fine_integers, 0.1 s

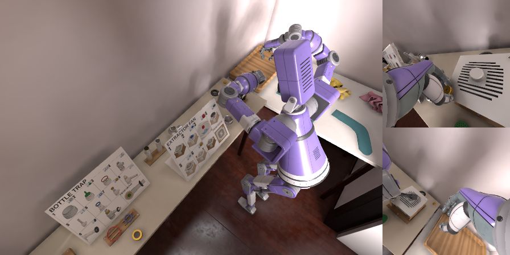R 445 -300 1184, 0 0 -100, 96 30 0, 27, tips 15 26 124, 24 68 125, 6 67 125, -10 40 66. L 448 -63 970, 0 0 -100, -56 -83 0, 21, tips 15 -27 125, 24 -63 125, 6 -64 125, -10 -41 57. Base. Camera -111 815 2097, 43 -37 -82, -67 -74 -2
44473,-30022,118403,-18626,-25282,12,2697,1470,2564,12395,2415,6784,12536,564,6737,12474,-975,4001,6614,44797,-6283,97023,29994,-9278,-15,2098,1486,-2745,12471,2427,-6324,12546,632,-6363,12547,-987,-4122,5732,0,0,0

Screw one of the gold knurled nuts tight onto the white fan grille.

44435,-30038,118377,-18625,-25281,12,2694,1484,2539,12393,2413,6788,12534,562,6741,12471,-975,3980,6575,44798,-6283,97023,30825,-5958,-11,2774,1586,-2345,12471,2427,-6824,12546,632,-6863,12547,-987,-4158,5761,-6,14,0
